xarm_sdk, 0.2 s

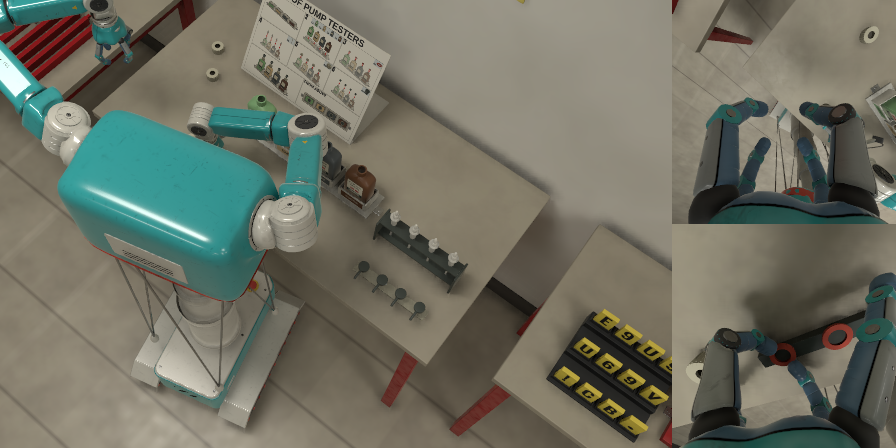R 290 94 11, 0 1 -100, -100 -10 0, 21, tips 0 -19 111, 95 0 109, 0 15 111, -96 0 109. L 350 362 279, -1 1 -100, 97 -24 -1, 50, tips 0 31 123, 32 0 123, 0 -32 123, -31 0 123. Base. Camera -539 -561 1796, 40 13 -91, 40 -92 4
right.set_servo_cartesian([289.6, 93.8, 11.3, 180.0, 0.6, -84.4])
right.set_gripper_position(140)
right.move_thumb(0.0, -18.9, 110.9)
right.move_index(95.4, 0.0, 108.9)
right.move_middle(0.0, 15.3, 110.9)
right.move_ring(-95.5, 0.0, 109.2)
left.set_servo_cartesian([349.8, 362.4, 279.0, -179.3, -0.3, 76.1])
left.set_gripper_position(334)
left.move_thumb(0.0, 31.2, 123.0)
left.move_index(31.5, 0.0, 123.1)
left.move_middle(0.0, -31.7, 122.9)
left.move_ring(-31.3, 0.0, 122.9)
base.move(0.0, 0.0, 0.0)

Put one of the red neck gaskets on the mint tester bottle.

right.set_servo_cartesian([289.9, 93.9, 13.9, 179.9, 0.6, -84.4])
right.set_gripper_position(40)
right.move_thumb(0.0, -13.9, 109.3)
right.move_index(90.3, 0.0, 112.9)
right.move_middle(0.0, 9.6, 108.4)
right.move_ring(-89.0, 0.0, 114.8)
left.set_servo_cartesian([349.9, 362.4, 279.1, -179.2, -0.3, 76.1])
left.set_gripper_position(335)
left.move_thumb(0.0, 31.1, 122.9)
left.move_index(31.2, 0.0, 123.0)
left.move_middle(0.0, -32.2, 122.9)
left.move_ring(-32.0, 0.0, 122.9)
